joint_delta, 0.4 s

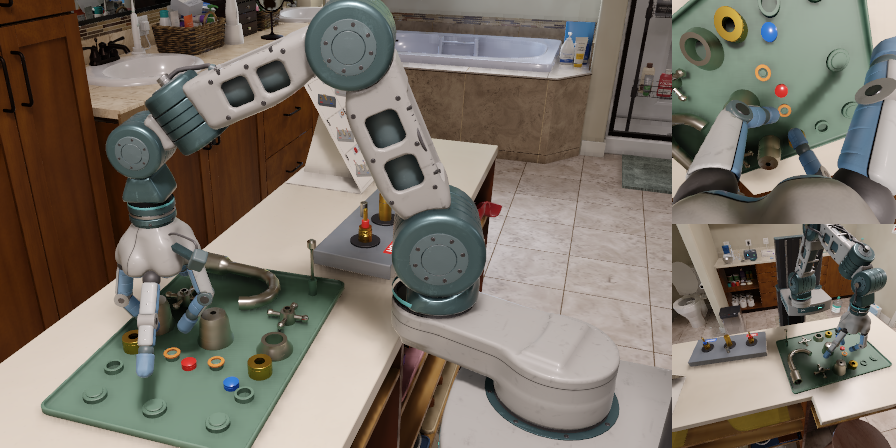R joints 16 -30 16 107 0 57 -7, 575 42 67, 0 0 -100, 94 35 -1, 24, tips 0 -22 157, 124 0 138, 0 22 157, -124 0 138. Torso joints 584. Base. Camera 83 696 589, 31 -85 -43, -94 -34 -1

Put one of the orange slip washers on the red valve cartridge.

R501499504508498485501501t500500500i500500500m500501500r501500500 B500500500
